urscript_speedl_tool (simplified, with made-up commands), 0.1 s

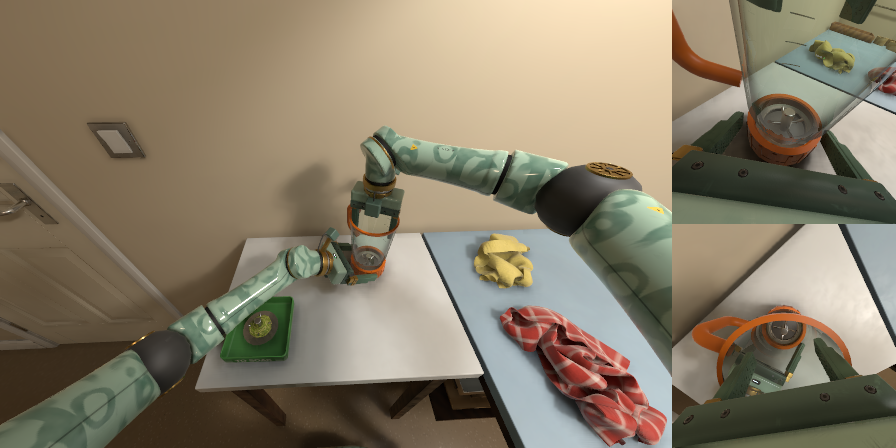R 94 395 417, 1 100 2, 93 -1 -37, 80. L 76 518 409, 83 43 36, 39 1 -92, 107. Base. Camera 549, 0 67 74, 100 0 0

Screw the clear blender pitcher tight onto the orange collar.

right: speedl(in_tool([0.000, 0.000, 0.000, -0.02, 0.00, 2.11]), a=5)
right: rq_move(0)
left: speedl(in_tool([-0.005, 0.002, 0.061, 0.00, 0.00, 0.00]), a=5)
left: rq_move(6)
set_base([0.000, 0.000, 0.00])
